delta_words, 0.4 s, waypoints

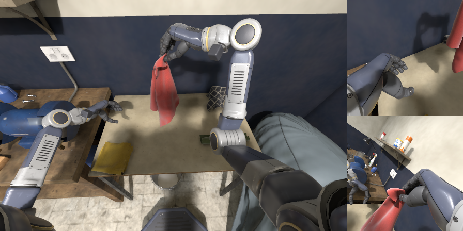R -31 221 442, -60 77 23, -67 -64 38, 0, tips 15 37 125, 20 51 126, 5 51 126, -12 47 122, -28 49 109. L -273 516 434, 51 84 17, -10 25 -96, 50, tips 15 -14 125, 21 -79 125, 4 -79 125, -13 -81 121, -28 -81 109. Base. Head -3 50. Camera 1504, 0 77 64, 100 0 0

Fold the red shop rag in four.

R right 4 up 1 near 6 tipaway 1 ccw 12t502525490i499485494m500493496r500500500l501501500 L right 31 up 5 near 6 tipnear 2 ccw 5 tipright 13t500500500i500500500m500500500r500500500 B500500500
